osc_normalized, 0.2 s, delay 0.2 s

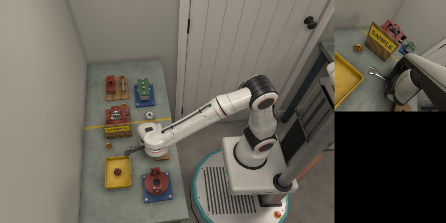R 582 -16 -1, 2 -2 -100, 23 -97 2, 0, tips 24 52 155, 26 80 157, 9 63 93, -15 59 83, -31 58 75. Base. Camera 503 617 1147, -2 -59 -81, -100 4 0

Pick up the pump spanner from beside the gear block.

[0.000, -0.002, 0.019, 0.000, 0.000, 0.000, 1.00, 0.000, 0.000, 0.000, 0.000, 0.000, 0.000, 0.000, 0.003, -0.006, 0.001, 0.010, -0.009, -0.003, 0.006, -0.009, 0.000, 0.000, 0.000]
